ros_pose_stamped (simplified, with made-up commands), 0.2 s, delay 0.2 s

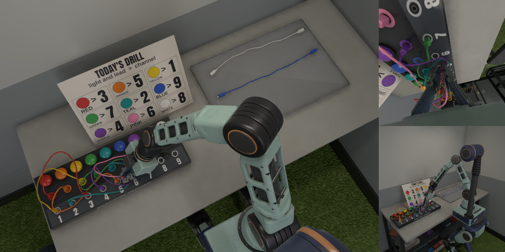R 384 316 92, 1 51 -86, -100 2 -1, 11. Base. Camera 88 214 1178, 31 -15 -94, -45 -89 -1
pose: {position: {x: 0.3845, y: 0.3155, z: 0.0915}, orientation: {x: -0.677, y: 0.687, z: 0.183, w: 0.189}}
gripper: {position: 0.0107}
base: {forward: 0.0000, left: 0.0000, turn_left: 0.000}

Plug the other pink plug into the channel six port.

pose: {position: {x: 0.3905, y: 0.2941, z: 0.0809}, orientation: {x: -0.677, y: 0.687, z: 0.182, w: 0.190}}
gripper: {position: 0.0000}
